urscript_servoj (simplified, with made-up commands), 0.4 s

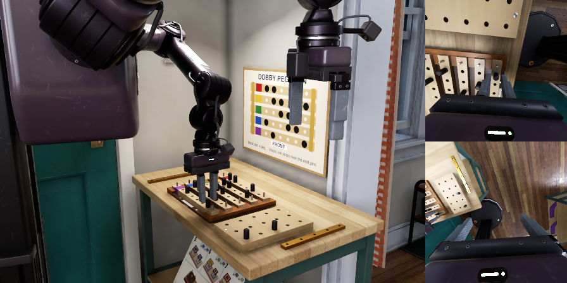R joints -41 134 58 123 -77 30 161, 400 -193 1131, 0 0 -100, 0 -100 0, 110. L joints 90 49 -120 125 -64 -17 -94, 328 183 874, 1 -1 -100, -97 -25 0, 23. Torso joints 789. Base. Camera 69 -727 1252, 28 93 -24, 96 -29 -1
right: servoj([-0.7181, 2.3408, 1.0183, 2.1460, -1.3497, 0.5247, 2.8126])
right: rq_move(0)
left: servoj([1.5709, 0.8608, -2.1017, 2.1818, -1.1133, -0.3011, -1.6428])
left: rq_move(203)
set_torso([0.789])
set_base([0.000, 0.000, 0.0000])

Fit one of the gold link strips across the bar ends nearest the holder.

right: servoj([-0.7193, 2.3418, 1.0174, 2.1434, -1.3492, 0.5245, 2.8108])
left: servoj([1.5845, 0.7479, -2.0048, 2.1084, -1.1930, -0.2121, -1.3480])
left: rq_move(189)
set_base([0.000, 0.000, 0.0003])
